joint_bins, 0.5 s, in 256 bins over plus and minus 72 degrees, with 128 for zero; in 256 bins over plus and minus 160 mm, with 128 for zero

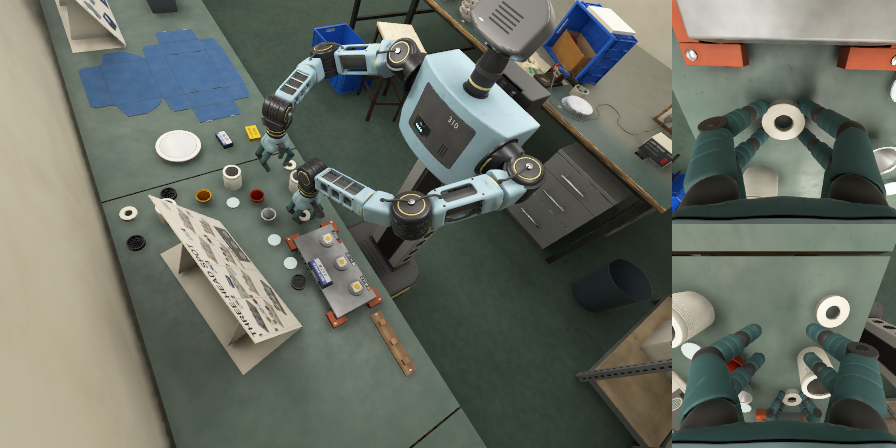R joints 40 56 -50 104 -116 92 37, 454 -285 76, 1 1 -100, -100 -1 -1, 46, tips 19 -31 131, 19 31 131, -19 31 131, -19 -31 131. L joints 73 -6 -104 64 -100 72 74, 436 -90 15, 0 0 -100, 100 1 0, 30, tips 19 23 131, 19 -24 131, -19 -25 132, -19 24 132. Torso joints 730. Base. Camera 801 388 944, -41 -36 -84, -85 50 19

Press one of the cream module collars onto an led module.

128 128 128 128 128 128 128 105 128 128 128 128 128 128 128 128 128 128 128 128 135 136 131 142 130 133 131 19 128 110 119 128 153 111 128 153 111 128 103 110 128 128 128 128
